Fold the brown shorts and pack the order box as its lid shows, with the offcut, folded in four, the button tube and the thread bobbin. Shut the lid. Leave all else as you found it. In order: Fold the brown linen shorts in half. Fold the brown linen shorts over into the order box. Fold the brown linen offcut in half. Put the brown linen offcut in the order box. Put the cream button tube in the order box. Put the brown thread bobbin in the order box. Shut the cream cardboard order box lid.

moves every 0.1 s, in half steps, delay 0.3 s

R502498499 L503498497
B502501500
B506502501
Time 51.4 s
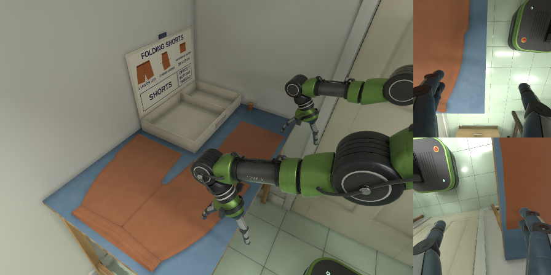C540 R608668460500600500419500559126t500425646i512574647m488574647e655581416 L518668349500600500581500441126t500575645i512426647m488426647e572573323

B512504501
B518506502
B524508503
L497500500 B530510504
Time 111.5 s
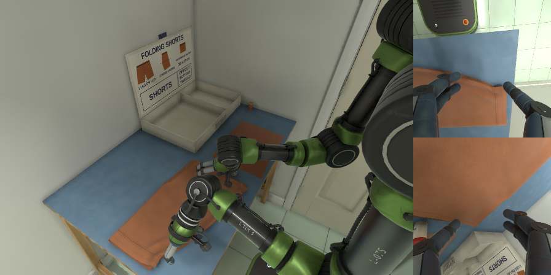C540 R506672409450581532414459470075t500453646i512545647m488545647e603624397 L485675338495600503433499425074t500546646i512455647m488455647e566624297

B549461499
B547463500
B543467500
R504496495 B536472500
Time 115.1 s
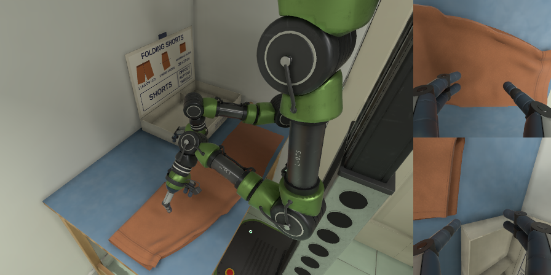C540 R480672446456586527421449534075t500453646i512545647m488545647e576622441 L480676377496600502437499422074t500546646i512455647m488455647e558622332

R481500467477538502500 L529502489499496498500
R481500464475540503500 L528502487500496500500
R479500461476540500500 L527502490500496500500
R478500456474542499500 L530504490500496500500
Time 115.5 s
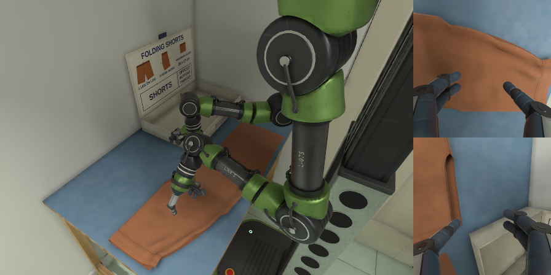C540 R476672441460588525432453556075t500453646i512545647m488545647e572621441 L485676375497600501439499421074t500546646i512455647m488455647e561621329

R477500452473542497500 L530504490
R478502449475544496500 L530504490500496497500
R477504448475544496500 L530504490
R476504446476544495500 L531504492499496498500
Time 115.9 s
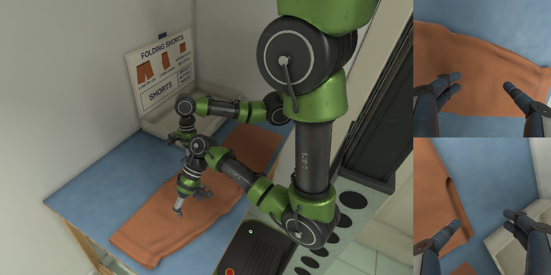C540 R472673434466592522448463577075t500453646i512545647m488545647e568620440 L489677373497600501440499420074t500546646i512455647m488455647e563620326

R477506445477544492500 L530506493500496500500
R477504445479542491500 L528506494500496500500
R480506448480542493500 L525506494500496500500
R481506450481540491500 L522506496
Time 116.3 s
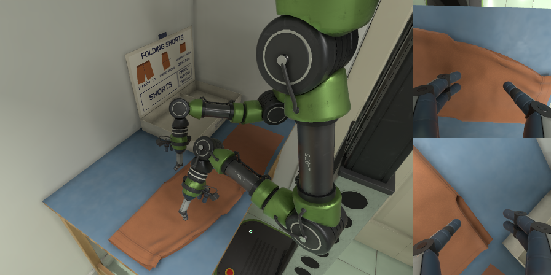C540 R468674425474595517469475592075t500453646i512545647m488545647e563618439 L494678372498600501442500418074t500546646i512455647m488455647e564618323

R484508455482538493500 L519506496499496498500
R485506459485536493500 L516506498
R489508464488534494500 L514506499
R488508467489532495500 L513506501500498500500
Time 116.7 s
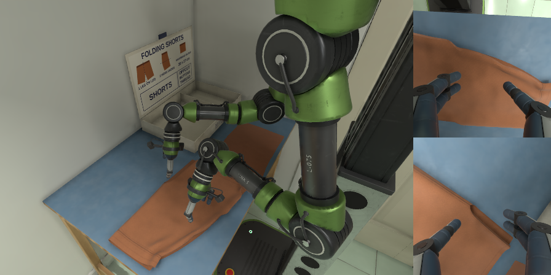C540 R465675416483598511491487599075t500453646i512545647m488545647e558616437 L498679371498600501444500417074t500546646i512455647m488455647e565617320

R491508467489532495500 L511506502
R492510469491530494500 L508506501500498500500
R493512470491528494500 L508508501499498498500
R493512473494528495500 L508508501
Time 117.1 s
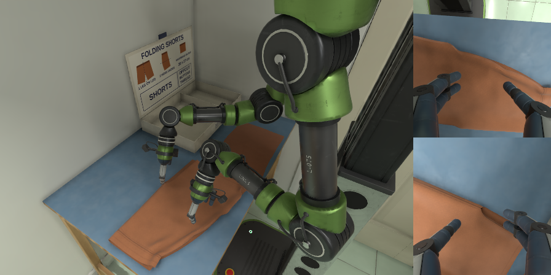C540 R462677410488599508510493599075t500453646i512545647m488545647e556614436 L499680371498600501445500416074t500546646i512455647m488455647e565617319

R494512475494526495500 L508508501
R495512476494524495500 L507508500500498500500
R496512478495522496500 L507508500
R497514480495522496500 L507506500500498500500
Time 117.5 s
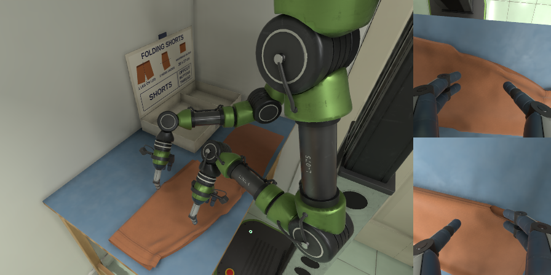C540 R461679406493600505526497597075t500453646i512545647m488545647e554613434 L501682371499600500446500416074t500546646i512455647m488455647e564617318

R497512480495520496500 L506506501
R499514481495520496500 L506506501
R498512484496518498500 L504508502
R499512486498516497500 L504508502499498498500
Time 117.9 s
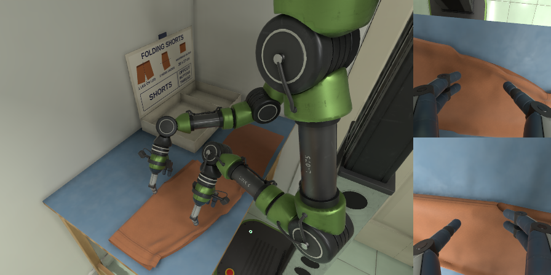C540 R460682402497600503538499593075t500453646i512545647m488545647e552612433 L501683371499600500447500415074t500546646i512455647m488455647e564617318

R501512487498514497500 L504506502
R502510489498512497500 L504506502
R503512490499512498500 L503504500
R501510492499510498500 L503506500
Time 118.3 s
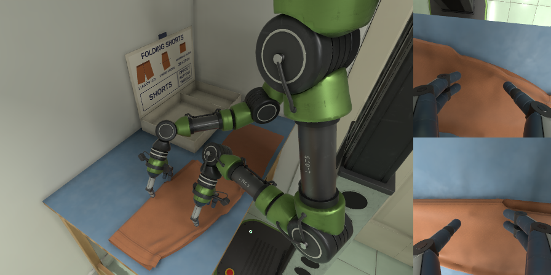C540 R459684399499600501547500588075t500453646i512545647m488545647e551611432 L502685371500600500447500415074t500546646i512455647m488455647e563617319

R502512493 L503508500
R503514498 L503514500
R502516499 L503518500
R501520502 L503522500
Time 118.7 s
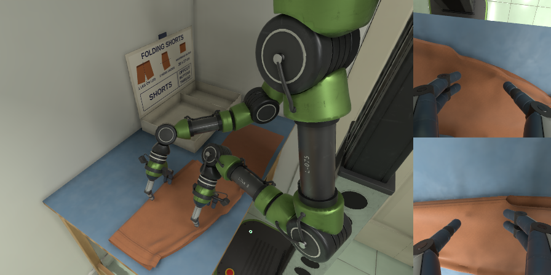C540 R459686397500600500552500585075t500453646i512545647m488545647e550611431 L502686371500600500447500415074t500546646i512455647m488455647e563617319

R501524502 L503524500
R503526500 L503526500
R503526500 L503526500
R504524499 L503524500
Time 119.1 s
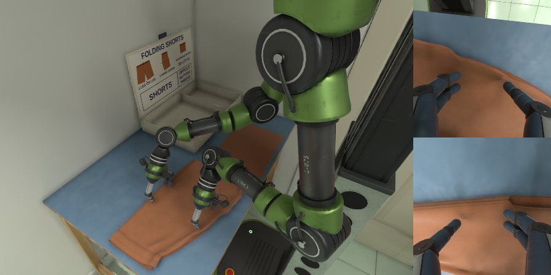C540 R459689397500600500552500585075t500453646i512545647m488545647e549610431 L502689371500600500448500415074t500546646i512455647m488455647e563618319

R503522500 L503522500
R503518500 L501518502
L501512502
hold
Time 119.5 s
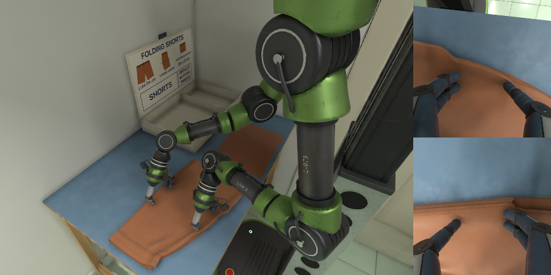C540 R459694397500600500552500585075t500453646i512545647m488545647e548609430 L502694371500600500448500415074t500546646i512455647m488455647e562618320

R503502500
L503500500
hold
Li500499500
Rt500500499
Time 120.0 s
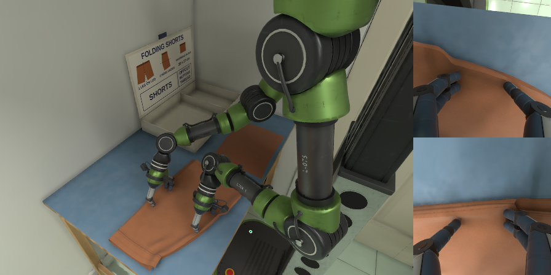C540 R459695397500600500552500585075t500453646i512545647m488545647e547608430 L502695371500600500447500415075t500547646i512455647m488455647e562618320

Ri500501499
L504500502
Lt500500499
Ri500501500 Li500499499
hold
Rm500501500
Rt500500501i500501501
Li500499500
L503502500t500499501
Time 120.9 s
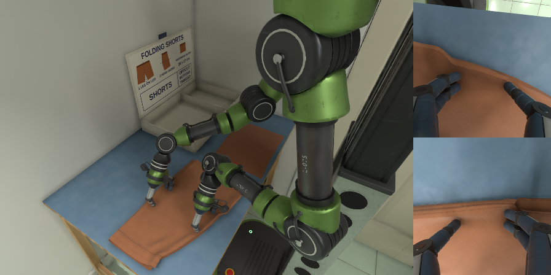C540 R459695397500600500552500585075t500453646i512546647m488546646e547608430 L502695371500600500448500415075t500547645i512455646m488455647e562618320

R503502500 L503504500i500499501
R503506500 L503506500
R503508500 L503508500
R503508500 L503510500
R504508502
Ri500500501
Ri500499500m500500501
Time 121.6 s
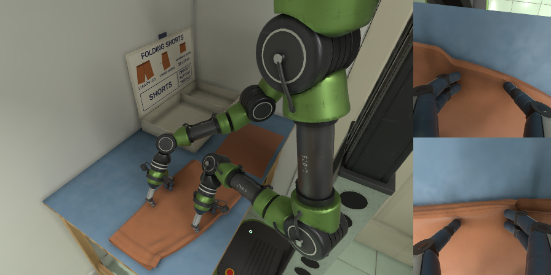C540 R459696397500600500552500585075t500454646i512546647m488546646e546608430 L502696371500600500447500415074t500547646i512455646m488455646e562618320

Li500497501
L502508499m500498501
Rt500503500i500496500m500496500 Lt500496500i500503501m500504501
Rt500504500i500495500 Lt500495500i500505500m500505500
Rm500495500
Rt500505500i500495500m500495500 Lt500495500i500505500m500505500
Ri500495500m500495500 Lt500495500i500505500m500505500
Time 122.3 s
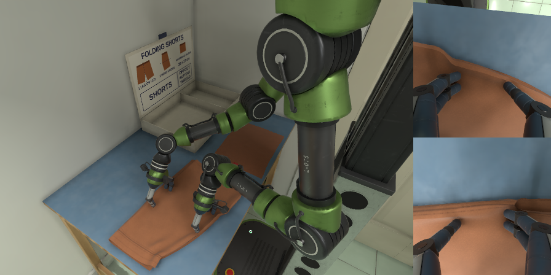C540 R459696397500600500552500585073t500454646i512545646m488545647e546608430 L502696371500600501447501415072t500546646i512456647m488456647e562618320

Rt500505500i500495500m500495500 Lt500495500i500505500m500505500
Rt500505500i500495500m500495500 Lt500495500i500505500
Rt500505500i500495500m500495500 Lt500495500i500505500m500505500
Rt500505500i500495500m500495500 Lt500495500i500505501m500505501
Rt500505500i500500501m500500501 Lt500495500i500505501
Rt500505500m500501500 Lt500495500i500500501m500500501
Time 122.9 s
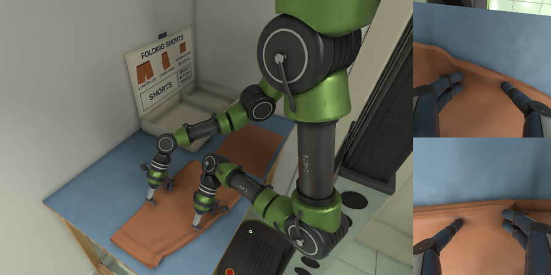C540 R459696397500600500552500585066t500459646i512541646m488541646e546608430 L502696372500600501447501415064t500540645i512459646m488459646e562618320

Rt500505500 Lt500495500
Rt500505500 Lt500495500
Rt500505500 Lt500495500
R504508502t500505500 Lt500495500
Rt500505500 Lt500495500
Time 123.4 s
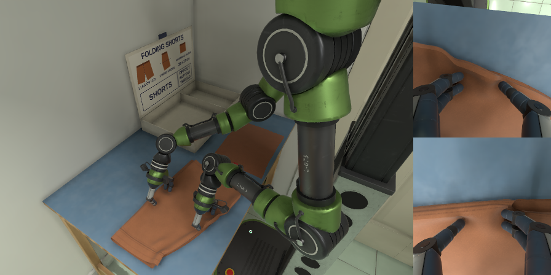C540 R459696397500600500552500585063t500462646i512542647m488542646e546608430 L502696372500600501447501415061t500537645i512459646m488459647e562618320

Rt500505500 Lt500495500
Rt500505500 Lt500495500
Rt500505500 Lt500495500
Rt500505500 Lt500495500
Rt500505500 Lt500495500
Rt500506500 Lt500495500
Lt500494500
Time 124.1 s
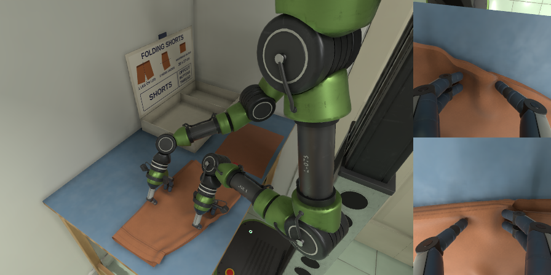C540 R459696397500600500552500585058t500467646i512542647m488542646e546608430 L502696371500600501447501415054t500530646i512459647m488459647e562618320

Rt500506500
Rt500506500 Lt500494500
Rt500506500 Lt500494500
Rt500506500 Lt500494500
Rt500506500 Lt500494500
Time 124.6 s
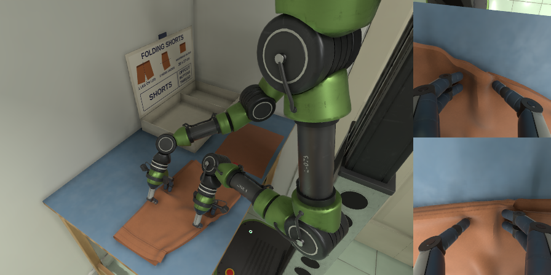C540 R459696397500600500552500585054t500471646i512542647m488542646e546608430 L502696371500600501447501415049t500525646i512459647m488459647e562618320

Rt500506500 Lt500494500
Rt500506500 Lt500494500
Rt500507500 Lt500494500
Rt500507500 Lt500494500
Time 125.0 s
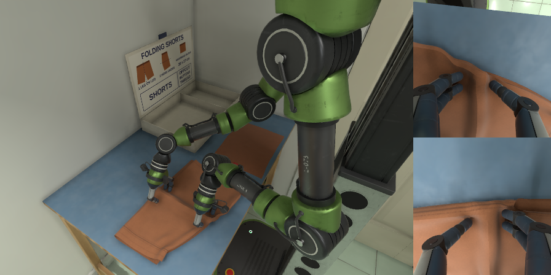C540 R459696397500600500552500585050t500475646i512542647m488542646e546608430 L502696371500600501447501415044t500520646i512459647m488459647e562618320

Rt500507497i500495499m500495500 Lt500494500
Rt500517492i500485498m500484499 Lt500494500
Rt500526486i500475496m500475496 Lt500494500
Rt500525486i500474495m500474495 Lt500494500
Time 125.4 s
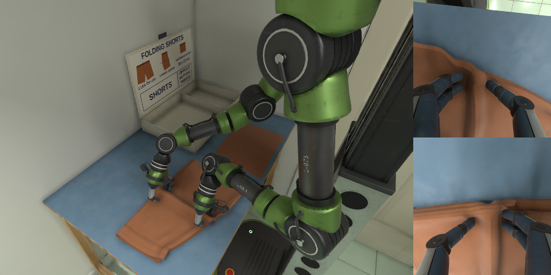C540 R459696397500600500552500585044t500481646i512542647m488542646e546608430 L502696371500600501447501415038t500514646i512458647m488459647e562618320

Rt500519490i500478495m500478495 Lt500494500
Rt500512496i500484496m500484496 Lt500494500
Rm500485496 Lt500495498i500505500m500505500
Rt500511496i500484496m500484496 Lt500485491i500515498m500515498
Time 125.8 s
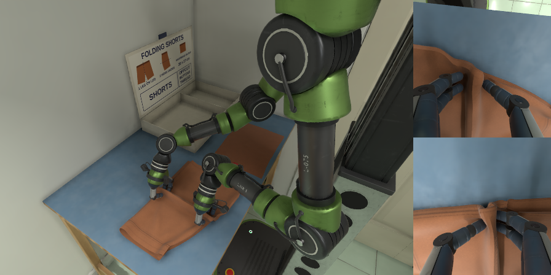C540 R460696398501600501552499585004t500503635i512524644m488524644e546608430 L502696371500600501447501415031t500507646i512459647m488459647e562618320

Rt500512494i500483495m500483495 Lt500476484i500525496m500524496
Rt500512494i500482495m500482495 Lt500476483i500526495m500526495
Rt500513493 Lt500483488i500521495m500520495
Ri500481494m500481494 Lt500484490i500519496m500519496
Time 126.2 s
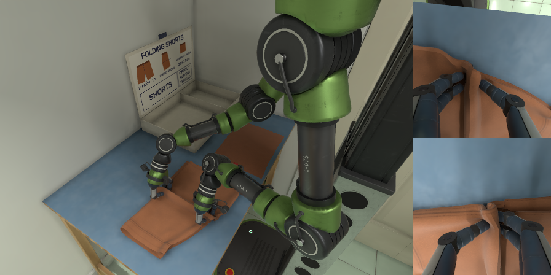C540 R459696397500600500552499585002t500505637i512524645m488524645e546608430 L502696372500600501447501415015t500497642i512464646m488465646e562618320

hold
Ri500480494m500480494 Lt500484489i500519495
Li500520495m500520495
Rt500513492
Rt500514492m500480493
Ri500480493
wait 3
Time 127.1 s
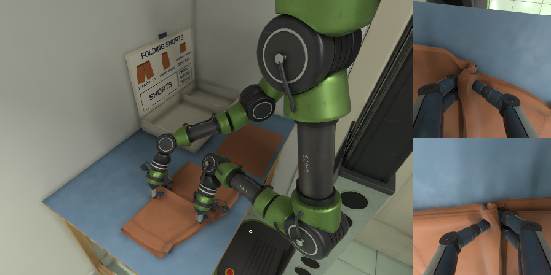C540 R459696397500600500552499585001t500506638i512524646m488524646e546608430 L502696372500600501447501415003t500491639i512471645m488471645e562618320

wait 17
R501502502 L502500499
R502494503 L502494499
R502486503 L502486499i500520495
R501480504498502501500t500514491i500479493m500479493 L500478500
R501472504 L500472503
R499466506 L498466504500502500500
R498462507500502500500t500515491 L498464504
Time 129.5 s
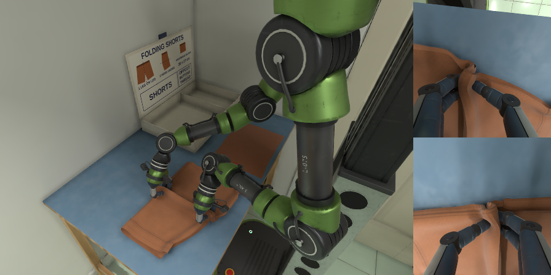C540 R459694398501600500552500585001t500506638i512524646m488524646e548609430 L502694371500600500448500415003t500491640i512471645m488472645e562618320

R497460510 L495460506500502500500
R495456511500504500500 L495458506500504500500
R495454514m500479492 L493454508
R493450515500504500500i500478492 L491450509498504501500
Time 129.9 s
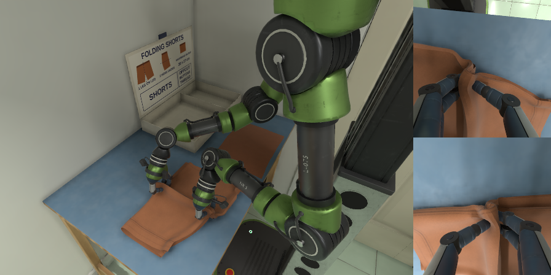C540 R459689398500600500553500585001t500506638i512524646m488523646e549610431 L501689372500600500447500415003t500491640i512471645m488472645e563618320

R493446515500504500500 L490446510498504501500
R493442520500506500500 L487442512498506501500
R490438524498508501500 L482440513498508501500
R488434534498510501500t500515490 L476436518498510501500
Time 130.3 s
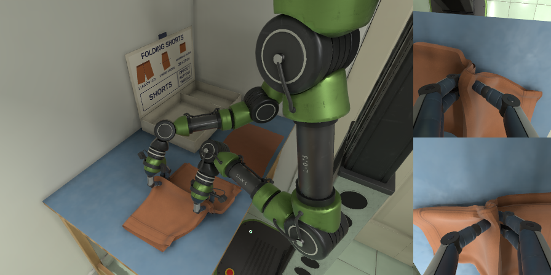C540 R457681401500600500555500583001t500506639i512524646m488524646e551611432 L499681373500600500445500417003t500491640i512471645m488472645e562618321

R484430539497512502500 L471432521497512502500
R483428547497516502500 L467428526497514502500
R480426551497518502500 L464426529495516504500
R481426556498518504500 L462426530495518504500
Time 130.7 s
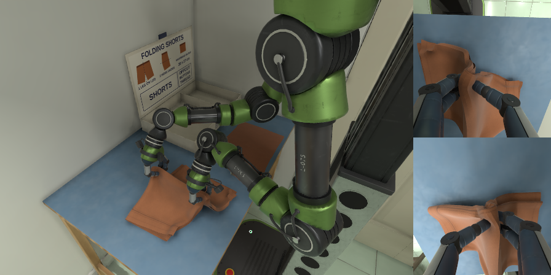C540 R455670405499600499559501580001t500506639i512524646m488524646e551612434 L495670376500600499440499420003t500491640i512471645m488472645e560620324

R482426557496518505500 L461428531496520505500
R484430559496520505500 L460430534496522505500
R485432561495522504500 L461432535496522505500
R488434565495522504500 L461434538495522506500
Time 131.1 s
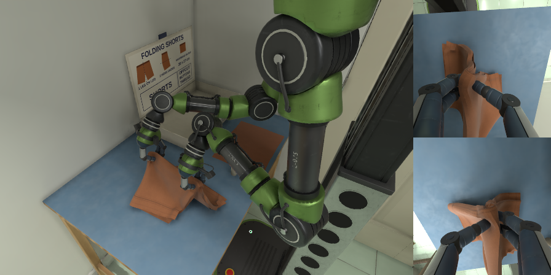C540 R452658414497600497567504574001t500506639i512524646m488524646e551612437 L489658381498600497433496426003t500491640i512471645m488472645e555622330

R491436569496524505500 L461438541495522506500
R495440571496524505500 L462442543495524506500
R495444571496524505500 L461444545495524506500
R496446570495524506500 L463446544495526506500
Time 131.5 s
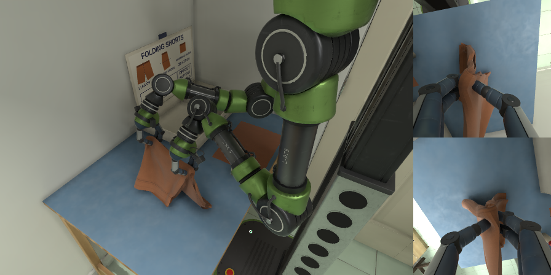C540 R449647425494600495576508565001t500506639i512524646m488524646e550611441 L482647387494600495424492435003t500491640i512471645m488472645e549624338

R499448570496526508500 L463448544496526508500
R501452566496524508500 L465452543496524508500
R502456563498524507500 L467456544496522508500i500520494
R502460558498522507500 L469460540498520507500
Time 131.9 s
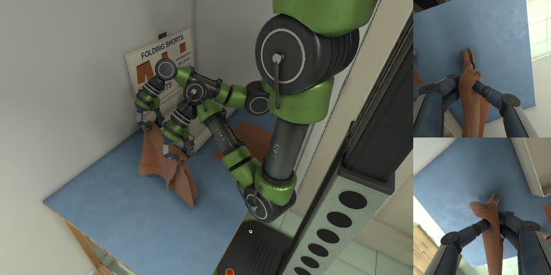C540 R448638437490599493584512553001t500506639i512524646m488524646e551612445 L475639394490599493416488447003t500491640i512471646m488472645e542625346

R502466550499518506500m500478492 L474466536498520507500
R502476533500512503500 L483476525
hold
R502494506
